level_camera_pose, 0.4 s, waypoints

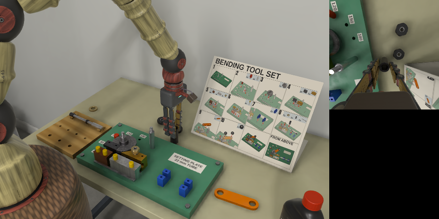R 16 692 912, 0 100 0, 63 0 78, 34. Base. Camera 754, -2 55 83, 100 3 0
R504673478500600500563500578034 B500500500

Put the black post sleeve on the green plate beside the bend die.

R504673478500600500563500578000
